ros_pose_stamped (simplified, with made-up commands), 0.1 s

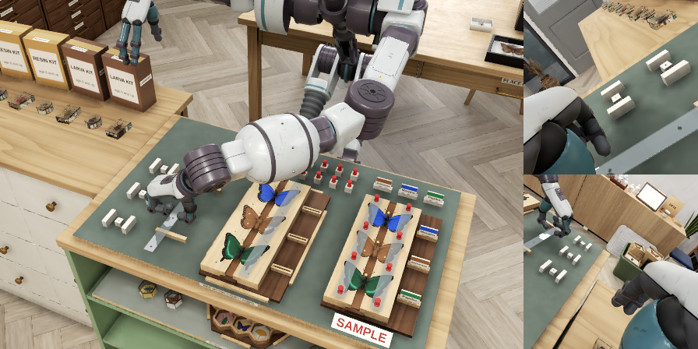R 540 -428 233, 0 0 -100, 100 0 0, 119, tips 21 -14 152, 30 130 154, 6 130 155. L 924 -153 28, 0 -3 -100, 2 100 -3, 12, tips 24 -35 134, 26 -81 135, 9 -54 93. Base. Camera 1681 392 988, -69 -28 -67, -38 93 0
right_pose: {position: {x: 0.5403, y: -0.4284, z: 0.2331}, orientation: {x: -0.707, y: -0.707, z: 0.000, w: 0.000}}
right_gripper: {position: 0.1190}
right_thumb: {thumb_x: 0.0213, thumb_y: -0.0136, thumb_z: 0.1519}
right_index: {index_x: 0.0299, index_y: 0.1296, index_z: 0.1536}
right_middle: {middle_x: 0.0058, middle_y: 0.1303, middle_z: 0.1545}
left_pose: {position: {x: 0.9236, y: -0.1530, z: 0.0282}, orientation: {x: -0.011, y: -1.000, z: 0.017, w: 0.000}}
left_gripper: {position: 0.0122}
left_thumb: {thumb_x: 0.0242, thumb_y: -0.0352, thumb_z: 0.1336}
left_index: {index_x: 0.0260, index_y: -0.0814, index_z: 0.1352}
left_middle: {middle_x: 0.0087, middle_y: -0.0543, middle_z: 0.0928}
base: {forward: 0.0000, left: 0.0000, turn_left: 0.000}

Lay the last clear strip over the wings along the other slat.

right_pose: {position: {x: 0.5404, y: -0.4283, z: 0.2330}, orientation: {x: -0.707, y: -0.707, z: 0.000, w: 0.000}}
right_thumb: {thumb_x: 0.0212, thumb_y: -0.0135, thumb_z: 0.1519}
right_index: {index_x: 0.0300, index_y: 0.1295, index_z: 0.1536}
left_pose: {position: {x: 0.9227, y: -0.1535, z: 0.0213}, orientation: {x: -0.011, y: -1.000, z: 0.017, w: 0.000}}
left_gripper: {position: 0.0124}
left_thumb: {thumb_x: 0.0243, thumb_y: -0.0354, thumb_z: 0.1336}
left_index: {index_x: 0.0258, index_y: -0.0808, index_z: 0.1351}
left_middle: {middle_x: 0.0088, middle_y: -0.0544, middle_z: 0.0929}
base: {forward: 0.0001, left: 0.0000, turn_left: 0.000}
